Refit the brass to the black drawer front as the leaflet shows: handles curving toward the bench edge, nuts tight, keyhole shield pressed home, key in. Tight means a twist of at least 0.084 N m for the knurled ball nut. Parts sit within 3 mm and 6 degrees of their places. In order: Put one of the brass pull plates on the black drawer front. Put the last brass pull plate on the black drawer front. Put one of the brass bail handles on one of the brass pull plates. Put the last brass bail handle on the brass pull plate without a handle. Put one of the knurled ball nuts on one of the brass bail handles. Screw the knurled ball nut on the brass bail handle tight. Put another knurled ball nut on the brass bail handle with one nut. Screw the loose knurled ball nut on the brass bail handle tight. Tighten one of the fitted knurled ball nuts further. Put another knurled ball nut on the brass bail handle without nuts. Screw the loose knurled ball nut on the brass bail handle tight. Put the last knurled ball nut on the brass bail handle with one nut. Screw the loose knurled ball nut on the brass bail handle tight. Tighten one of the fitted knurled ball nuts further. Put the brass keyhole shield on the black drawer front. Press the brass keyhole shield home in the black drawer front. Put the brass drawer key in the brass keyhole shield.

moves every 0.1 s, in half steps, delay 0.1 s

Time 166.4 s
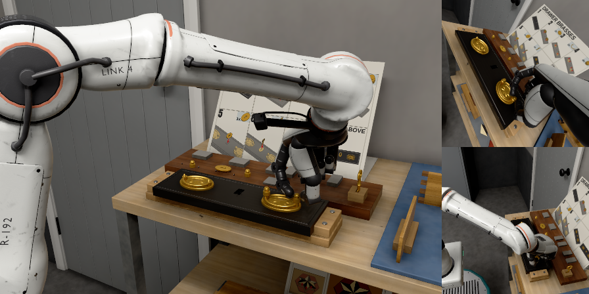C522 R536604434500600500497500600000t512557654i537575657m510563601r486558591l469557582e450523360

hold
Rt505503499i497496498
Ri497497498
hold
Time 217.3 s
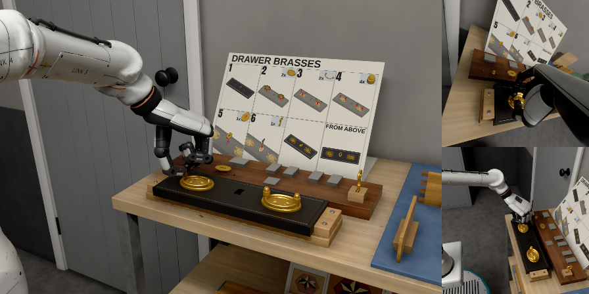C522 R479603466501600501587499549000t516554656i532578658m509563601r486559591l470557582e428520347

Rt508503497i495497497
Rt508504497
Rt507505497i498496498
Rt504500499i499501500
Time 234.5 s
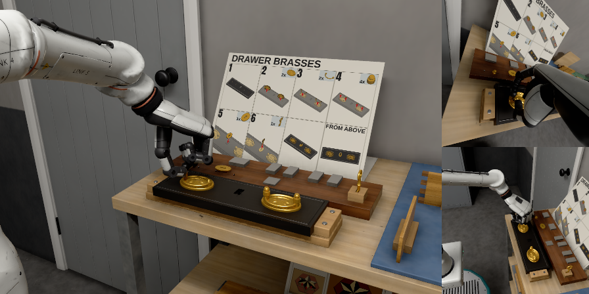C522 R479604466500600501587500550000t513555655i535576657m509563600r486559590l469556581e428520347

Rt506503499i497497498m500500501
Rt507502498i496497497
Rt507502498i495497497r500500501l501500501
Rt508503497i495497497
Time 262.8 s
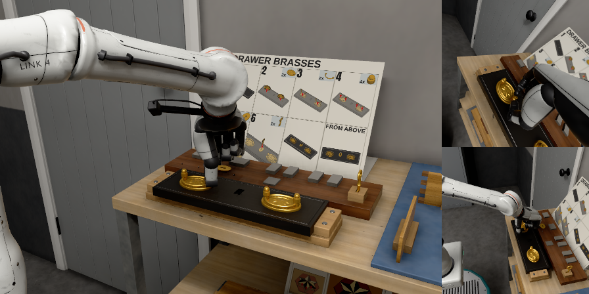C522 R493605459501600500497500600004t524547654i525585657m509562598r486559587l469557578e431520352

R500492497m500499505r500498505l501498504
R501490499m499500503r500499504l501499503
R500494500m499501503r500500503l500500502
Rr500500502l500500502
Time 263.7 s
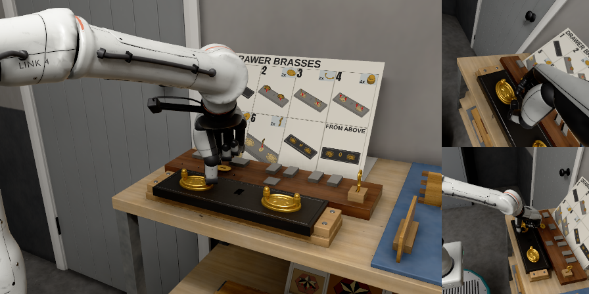C522 R493604459501600500497500600000t524551655i526583657m509562605r486557593l470556585e431520352

Rt500498500i500495500
Ri500495500
Rt500499500i499500500
Rt500503499i500499498m500500499r500500499l500500499
Rt501505499i501498498m500500495r500500496l501500496
hold
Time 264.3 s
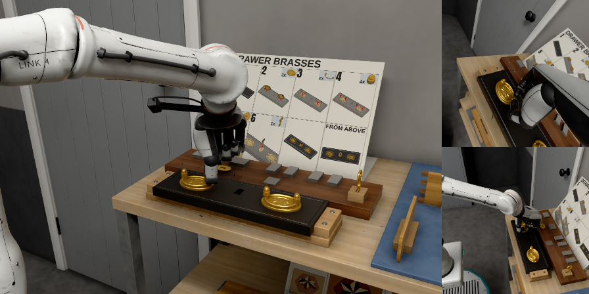C522 R493604459501600500497500600000t524551654i526580656m509562604r486557593l470556584e431520352

Rt500503499i500497499m500500495r500500496l501501496
Rm500500496r500500496l501501496
Rm500500496r500500496
Rt501504499m500500496r500501496l500501497
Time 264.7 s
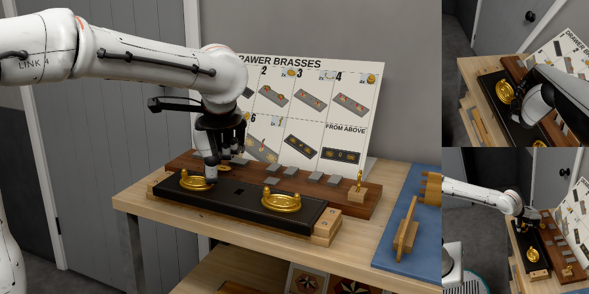C522 R493603459501600500497500600000t524551655i526580656m509562598r486557587l470557578e431520352

Rm500500496r499501497l500501497
hold
Rm500501497r499502498l500501498
hold
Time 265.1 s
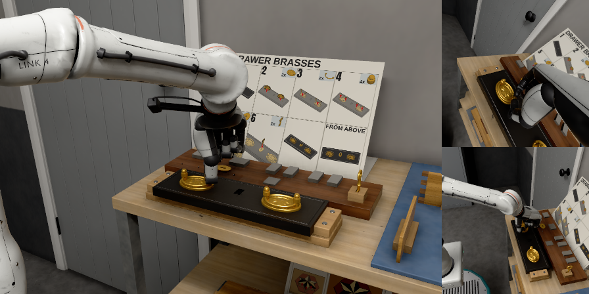C522 R493603459501600500497500600000t524552655i526580656m509562593r486558583l470558575e431520352

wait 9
R500502500
hold
hold
Rt500502499i500498499m500500501r500500501l500500501
Rt500496500i500504500m500500503r500499503l500499502
Rt499495500i501505500m500500504r500499504l501499503
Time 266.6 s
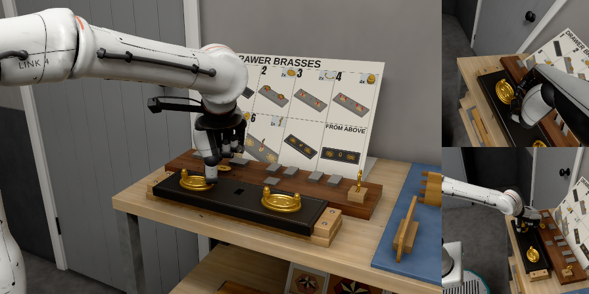C522 R493604459501600500497500600000t524551655i526580656m509563593r486559583l469558575e431520352

Rt495497500i505503500m500500504r500500504l501499503
Rt490502500i509498500m500500503r500500503
Rt488506500i511495500m500500503r500500502l500500502
Rt491507500i507494500r500500502
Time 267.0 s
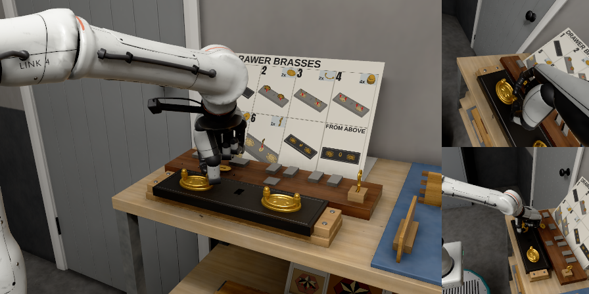C522 R493604459501600500497500600000t514550655i536581656m509563597r486558588l469557579e431520352

Rt497506500i502495500m500500502l501500502
Rt503506499i497494499m500500502r500500502
Rt506506499i496494498
Rt506503500
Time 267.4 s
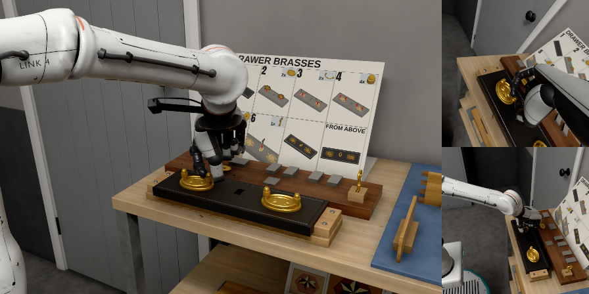C522 R493604459501600500497500600000t512557655i536575656m509563600r486558590l470557581e431520352

Ri497497498m500500501l500500501
Rt506502499i496497498r500500501
Rt507501499i495498498
Rt508501498i495498497
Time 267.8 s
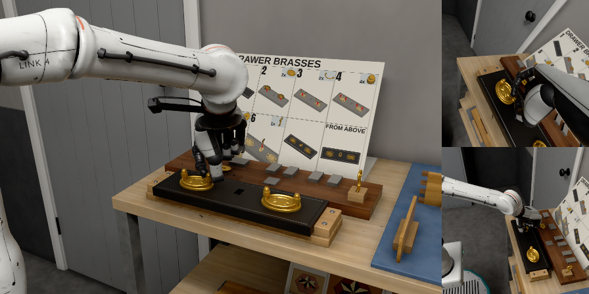C522 R493604459501600500497500600000t514555656i534577657m509563601r486558591l469557582e431520352

Rt509502497i495497497
Rt509503497i495497497
Rt509504498m500500501
Ri498496498
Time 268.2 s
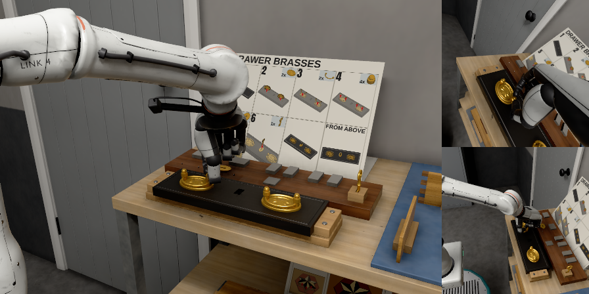C522 R494604459501600500497500600000t522552655i527579656m509563601r486558591l469557582e431520352

Rt504500500i499501500
Rt502497499i499504500
Rt502495500i499505500
Rt498496500i502504500
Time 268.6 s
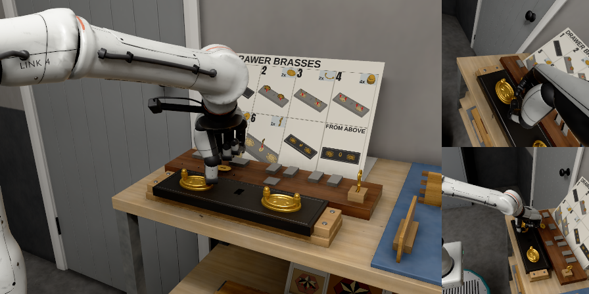C522 R493604459501600500497500600003t525549655i526583656m509563602r486558591l469557582e431520352

Rt492500500i508500500
Rt487504500i511496500
Rt488507500i510494500
Rt494507500i504494500
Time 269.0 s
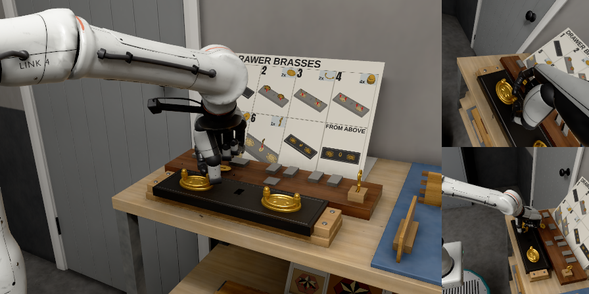C522 R493604459501600500497500600000t513551655i537580656m509563602r486558591l469557582e431520352

Rt501507499i500494499
Rt505506499i496493498
Rt506505499i496494498
Rt505503499i497497499
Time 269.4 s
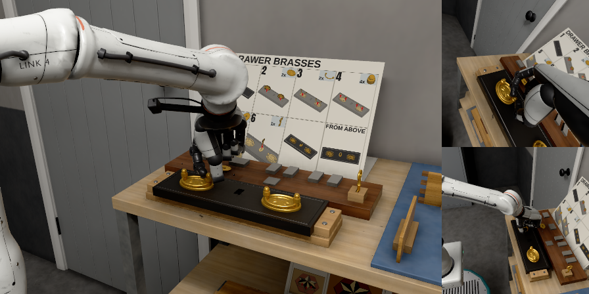C522 R493604459501600500497500600000t513557655i536575656m509563602r486558591l469557582e431520352

Rt506502499i497497498
Rt507502498i496498498
Rt508502498i495498498
Rt508502498i494498498
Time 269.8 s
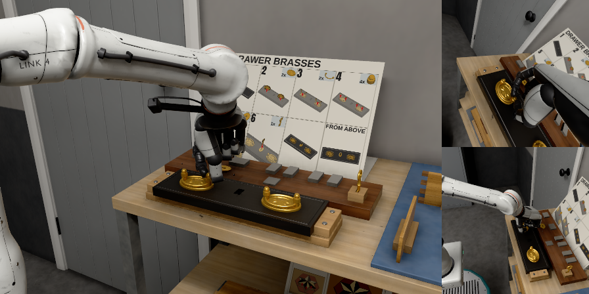C522 R493604459501600500497500600000t516554656i533577657m509563602r486558591l469557582e431520352

Rt509503497i495497497
Rt509504497i496497497
hold
Rt505505498i499496498
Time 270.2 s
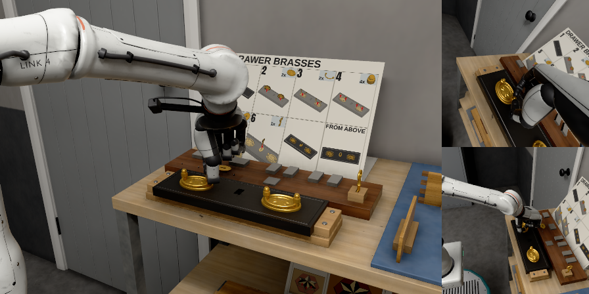C522 R493604459501600500497500600000t523552655i527579656m509563602r486558591l469557582e431520352

Rt502498500i499502500
Rt502495500i499505500
Rt500495500i500505500
Rt494498500i505502500
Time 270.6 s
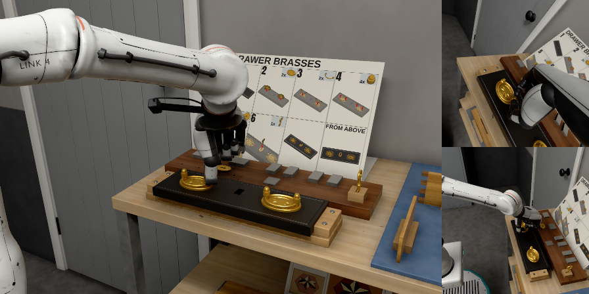C522 R493604459501600500497500600004t525547655i526583656m509563602r486558591l469557582e431520352

Rt488503500i510498500
Rt487507500i512494500
Rt492507500i507494500
Rt498506499i501494499
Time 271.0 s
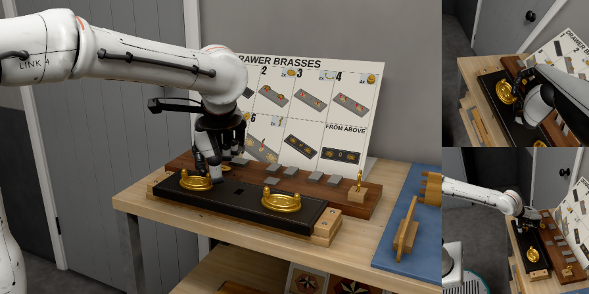C522 R493604459501600500497500600000t511553655i539579657m509563602r486558591l469557582e431520352

Rt503506499i496494499
Rt505506499i495494498
Rt505503500i497496499
Ri497497498
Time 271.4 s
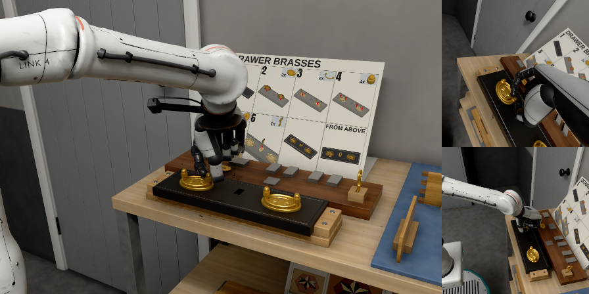C522 R493604459501600500497500600000t512557655i536575657m509563602r486558591l469557582e431520352

Rt507502499i497497498
Rt508502498i496498497
Rt508502498i495497497
R499500499t509503497i495497497
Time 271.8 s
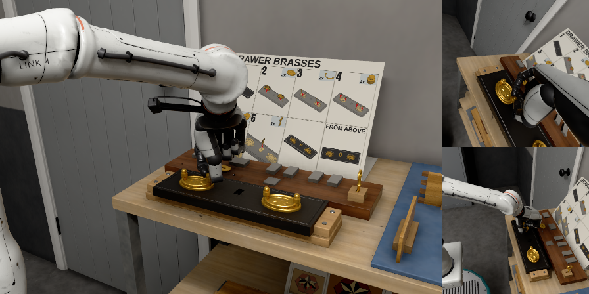C522 R493604459501600500497500600000t517553656i532578657m509563602r486558591l469557582e431520352

Rt508503497i495497497
Rt508504497i497496498
Rt506505497
Rt503499500i499501500
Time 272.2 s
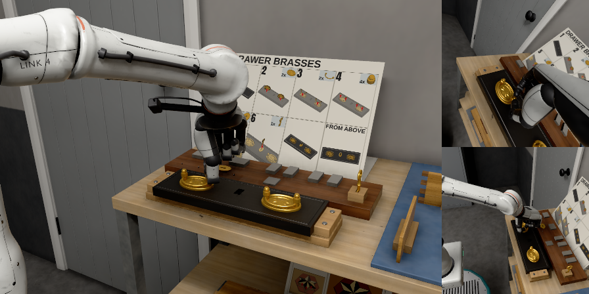C522 R493604459501600500497500600000t524552655i526579657m509563602r486558591l469557582e431520352

Rt502496500i499504500
Rt501495500i499505500
Rt497497500i503503500
Rt490501500i508500500
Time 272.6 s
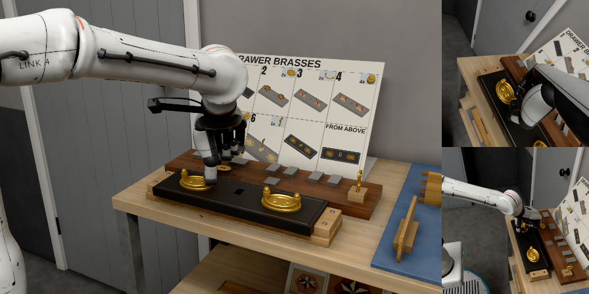C522 R493604459501600500497500600005t525547655i526584657m509563602r486558591l469557582e431520352

Rt487505500i512495500
Rt489507500i509494500
Rt496507499i504494499
Rt502506499i498494499
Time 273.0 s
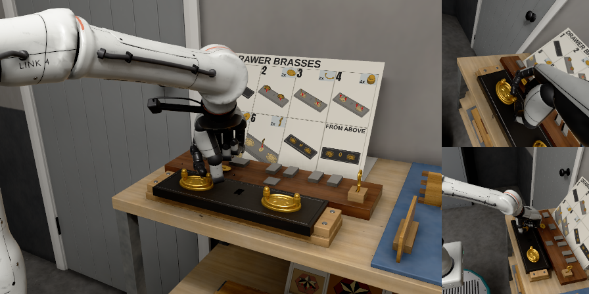C522 R493604459501600500497500600000t511554655i539578656m509563602r486558591l469557582e431520352

Rt505506499i495494498
Rt506504500
hold
Rt506503499i497497498
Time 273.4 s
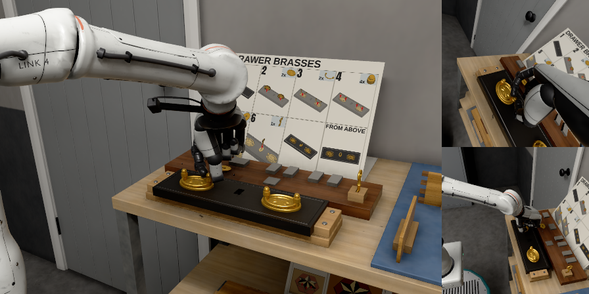C522 R493603459501600500497500600000t513556655i536576657m509563602r486558591l469557582e431520352

Rt506502498i496497497
Rt507502498i495497497
Rt508502498i495497497
Rt508503497i495497497
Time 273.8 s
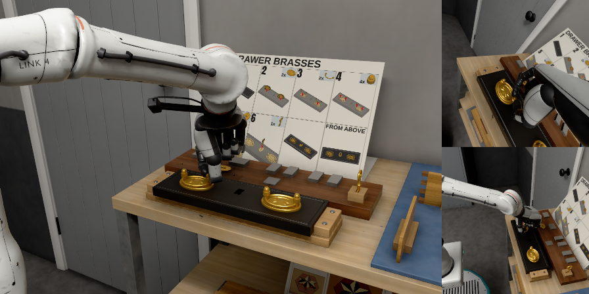C522 R493603459501600500497500600000t518553656i531578657m509563602r486558591l469557582e431520352

Rt508504497i496496497
Rt508505497i498496498
Rt504500499i499500500
Rt502497499i499503500
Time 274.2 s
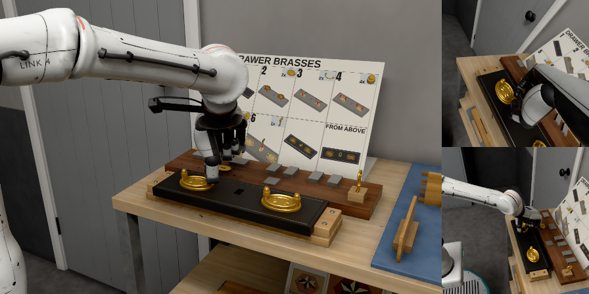C522 R493604459501600500497500600000t524551655i526579656m509563602r486558591l469557582e431520352

Rt501495500i499505500
Rt499496500i501504500
Rt493499500i506501500
Rt488504500i511497500
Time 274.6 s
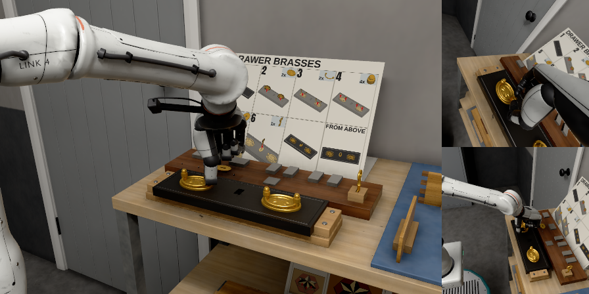C522 R493604459501600500497500600005t523547655i528584656m509563602r486558591l469557582e431520352

Rt487507500i511494500
Rt493507500i506494500
Rt499506500i500494499
Rt504506499i496494498
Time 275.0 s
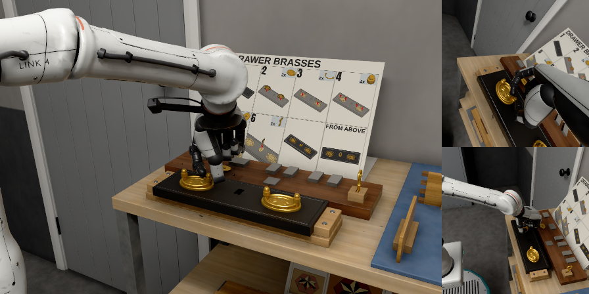C522 R493604459501600500497500600000t511555655i538576656m509563602r486558591l469557582e431520352

Rt506506499i496494498
Rt505503499i497497499
Rt506502499i497497498
Rt507502498i496498498
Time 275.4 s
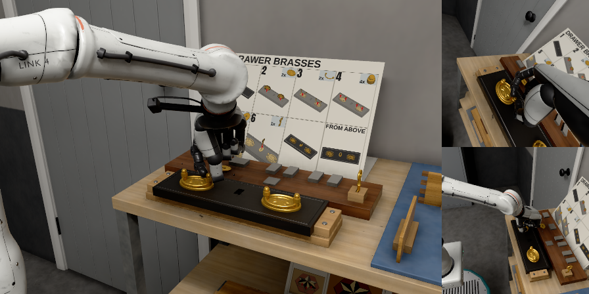C522 R493603459501600500497500600000t513556655i536576657m509563602r486558591l469557582e431520352

Rt507502498i495498498
Rt508502498i495498498
Rt508503497i495497497
Rt509504497i496497497
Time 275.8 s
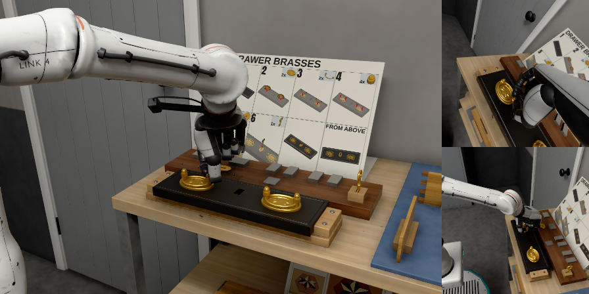C522 R493604459501600500497500600000t519552656i530579657m509563602r486558591l469557582e431520352

Ri497496498
Rt506505497
Rt503499500i499502500
Rt502495500i499505500
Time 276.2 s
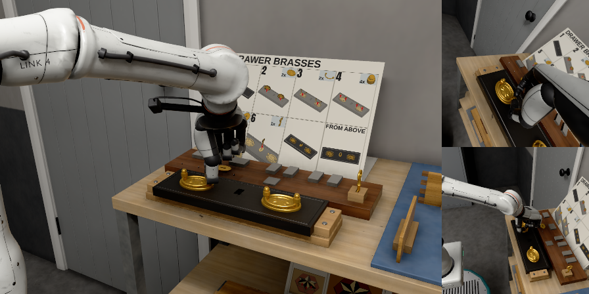C522 R493604459501600500497500600000t525551655i526579657m509563602r486558591l469557582e431520352

Rt500495500
Rt495497500i504503500
Rt489502500i509498500
Rt487506500i512495500
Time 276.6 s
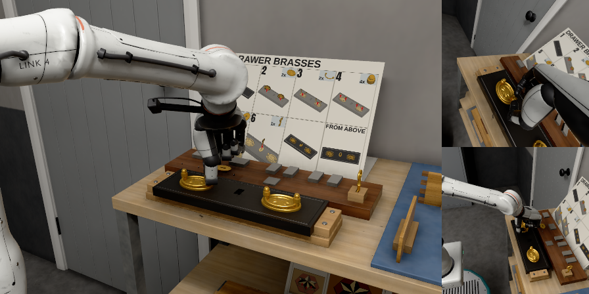C522 R493604459501600500497500600004t520548655i531584657m509563602r486558591l469557582e431520352

Rt490507500i508493500
Rt497507499i503494499
Rt503506499i498494498
Rt506506499i496494498
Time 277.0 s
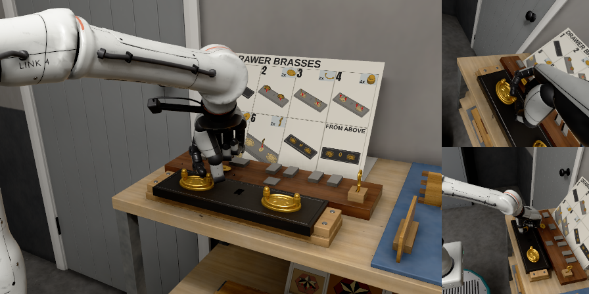C522 R493604459501600500497500600000t512556654i538575656m509563602r486558591l469557582e431520352

Ri496496499
Rt505503499
Rt506502499i496497498
Rt507502498i496498497
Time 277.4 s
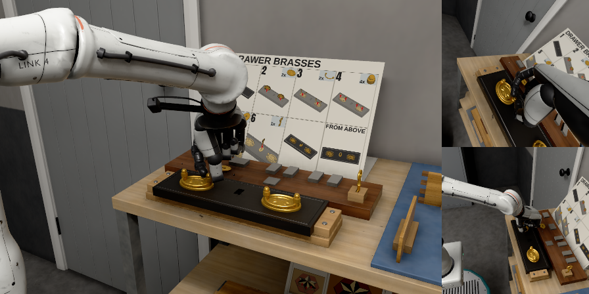C522 R493603459501600500497500600000t513555656i535576657m509563602r486558591l469557582e431520352

Rt508502498i495498498
Rt508503497i495497497
Rt508503497i495497497
Rt508504497
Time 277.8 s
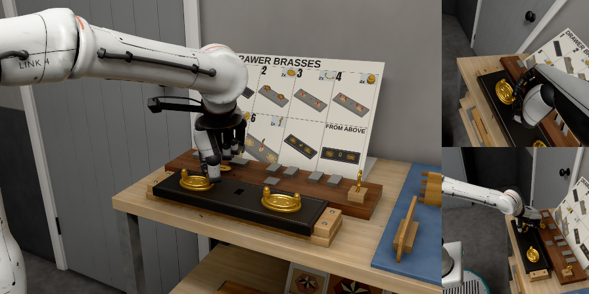C522 R493604459501600500497500600000t520552655i528579657m509563602r486558591l469557582e431520352

Rt507505498i498496498
Rt504500500i499501500
Rt502497500i499504500
Rt501495500i499505500
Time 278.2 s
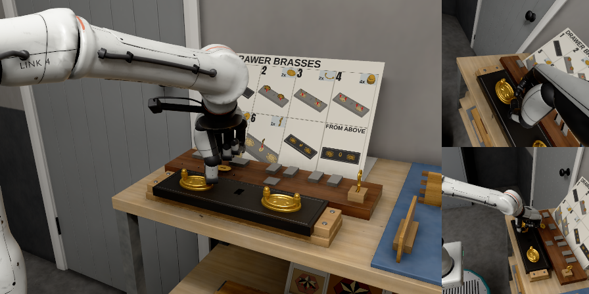C522 R493604459501600500497500600000t525551655i526581656m509563602r486558591l469557582e431520352

Rt497496500i502504500
Rt491500500i507500500
Rt487504500i511496500
Rt488507500i510494500
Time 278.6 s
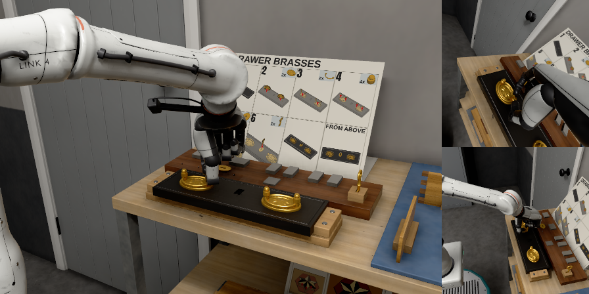C522 R493604459501600500497500600002t516549655i533583657m509563602r486558591l469557582e431520352

Rt494507500i505494500
Rt501506499i500494499
Rt505506498i496493498
Rt506506499i496494498
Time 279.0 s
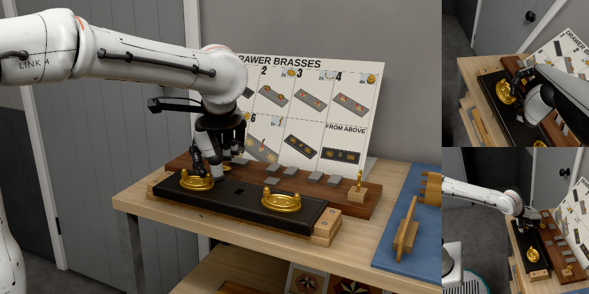C522 R493604459501600500497500600000t513557655i537574656m509563602r486558591l469557582e431520352

Rt505503500i497497499
Rt506502499i497497498
Rt507502498i496498497
Rt508502498i495498497
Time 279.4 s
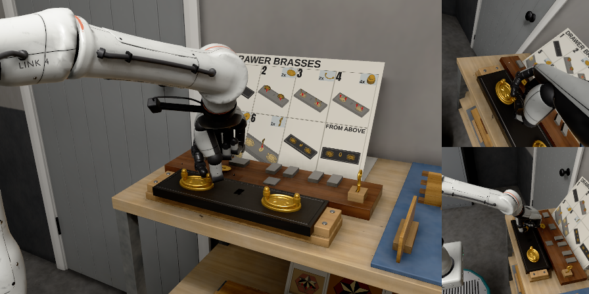C522 R493603459501600500497500600000t514555656i535576657m509563602r486558591l469557582e431520352

Rt508502498i494498498
Rt508503498i494497498
Rt508504497
Rt507505497i498496497
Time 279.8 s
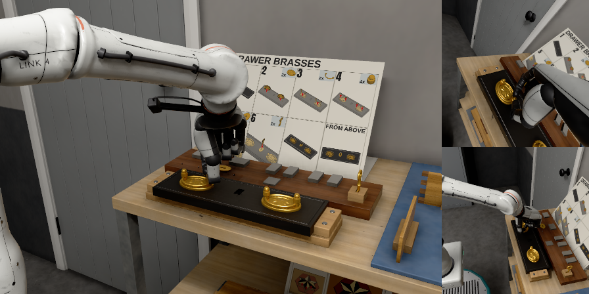C522 R493604459501600500497500600000t522552656i527579657m509563602r486558591l469557582e431520352

hold
Rt503498499i499503499
Rt502495500i499505500
Rt500495500i500505500
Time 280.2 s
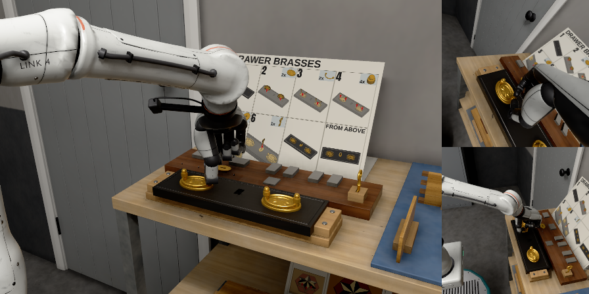C522 R493604459501600500497500600001t526550655i526582656m509563602r486558591l469557582e431520352

Rt494498500i505502500
Rt488503500i510497500
Rt487506500i512494500
Rt491507500i507494500
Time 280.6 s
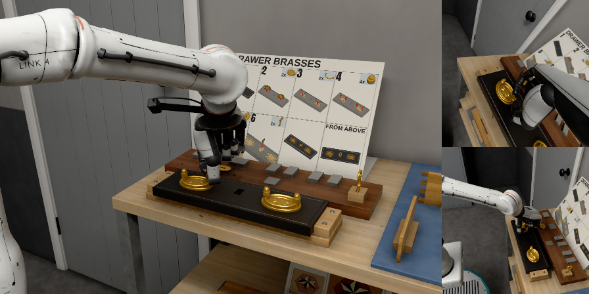C522 R493604459501600500497500600000t514550655i536581656m509563602r486558591l469557582e431520352

Rt498506499i501494499
Rt504506499i497494499
Rt506506499i496494498
Rt505503500i496496499
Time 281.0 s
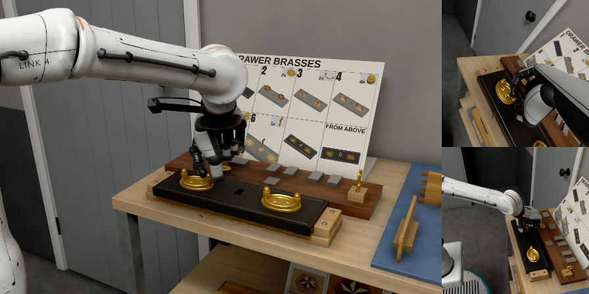C522 R493604459501600500497500600000t513557655i537574656m509563602r486558591l469557582e431520352

Rt505503499i496497498
Rt506502499i496497498
Rt507502498i496498497
Rt508502498i495498497
